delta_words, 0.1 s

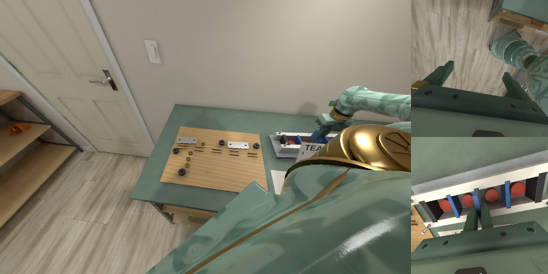R 553 496 442, -1 100 1, 100 1 -4, 9. L -417 269 -9, 0 100 0, 99 0 -13, 110. Base. Head -37 49. Camera 1465, 0 75 66, 100 0 0

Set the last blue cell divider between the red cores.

R down 6 close 9 L right 0 B500500500 E500500
